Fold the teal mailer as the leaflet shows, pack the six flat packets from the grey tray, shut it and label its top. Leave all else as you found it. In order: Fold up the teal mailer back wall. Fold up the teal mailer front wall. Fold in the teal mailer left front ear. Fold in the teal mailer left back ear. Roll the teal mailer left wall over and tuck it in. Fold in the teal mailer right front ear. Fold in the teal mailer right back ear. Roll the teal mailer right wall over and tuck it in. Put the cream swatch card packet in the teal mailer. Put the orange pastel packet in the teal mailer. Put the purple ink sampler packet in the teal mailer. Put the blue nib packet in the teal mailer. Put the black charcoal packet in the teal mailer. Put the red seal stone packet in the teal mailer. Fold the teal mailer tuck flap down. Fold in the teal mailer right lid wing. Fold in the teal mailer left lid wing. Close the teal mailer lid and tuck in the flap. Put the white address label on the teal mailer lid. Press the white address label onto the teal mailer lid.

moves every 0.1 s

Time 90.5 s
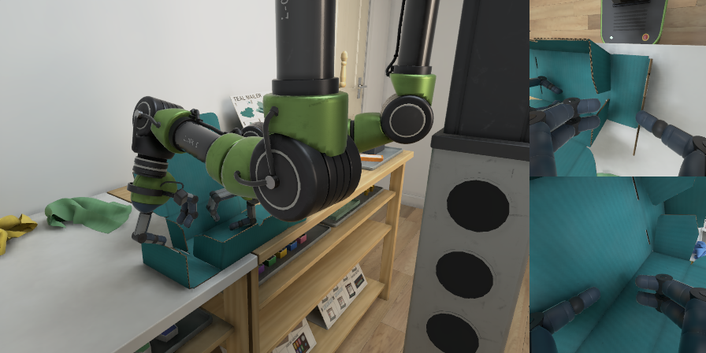C519 R472603457439574472433433468042t500470630i512529631m488529631e575534445 L453587413522594527441535427042t500530629i512472630m488471630e513533352

Rt500481505 L470494452509500493500t500499500
L473507454510499492500
L480524461512499491500t500501500
L489536477513500490500
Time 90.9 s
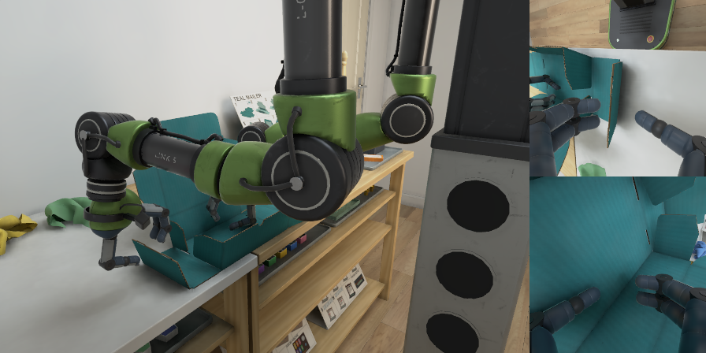C519 R472603457439574472433433468042t500470630i512529631m488529631e575534445 L445590399531587539446550432041t500530629i512472630m488471630e515533353

L497541495514500489500
L504536512513500490500
L510527524510500492500
L513518529507500495500
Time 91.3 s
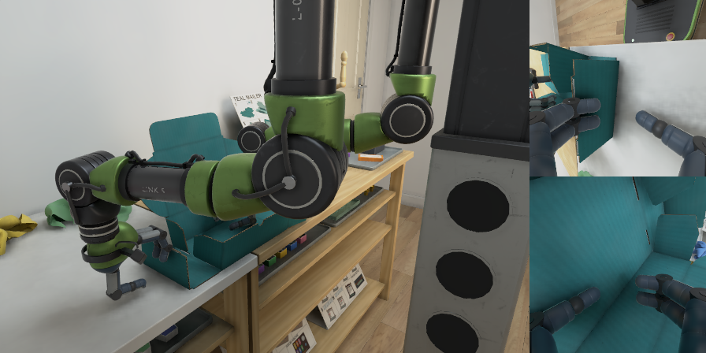C519 R472603457439574472433433468042t500470630i512529631m488529631e576534445 L446601403541576551453565441042t500530629i512471630m488471630e512534356

Rt500481504 L515512530504500497500
L513509527502499498500
L511506522
L509504518
